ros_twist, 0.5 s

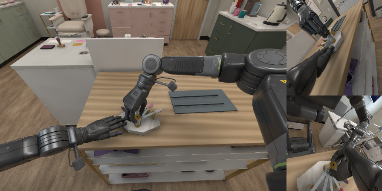R 403 -27 91, 0 -1 -100, -61 79 -1, 21, tips 15 30 124, 25 66 125, 5 64 125, -10 41 57, -21 40 52. L 367 107 -4, 12 -15 -98, -58 79 -20, 30, tips 56 -104 75, 27 -144 97, 4 -153 102, -17 -145 97, -40 -122 87. Camera 97 -10 518, 71 -10 -70, -13 -99 1

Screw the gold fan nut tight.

right_twist: {linear: {x: -0.001, y: -0.003, z: -0.002}, angular: {x: 0.00, y: 0.00, z: -1.57}}
right_gripper: {position: 0.006}
right_thumb: {thumb_x: 0.000, thumb_y: 0.000, thumb_z: 0.000}
right_index: {index_x: 0.000, index_y: 0.000, index_z: 0.000}
right_middle: {middle_x: 0.000, middle_y: 0.000, middle_z: 0.000}
right_ring: {ring_x: -0.001, ring_y: 0.001, ring_z: -0.002}
right_little: {little_x: -0.001, little_y: 0.002, little_z: -0.002}
left_twist: {linear: {x: -0.001, y: -0.001, z: 0.000}, angular: {x: 0.00, y: 0.00, z: 0.00}}
left_gripper: {position: 0.015}
left_thumb: {thumb_x: 0.000, thumb_y: 0.000, thumb_z: 0.000}
left_index: {index_x: 0.000, index_y: 0.000, index_z: 0.000}
left_middle: {middle_x: 0.000, middle_y: 0.000, middle_z: 0.000}
left_ring: {ring_x: 0.000, ring_y: 0.000, ring_z: 0.000}
left_little: {little_x: 0.000, little_y: 0.000, little_z: 0.000}
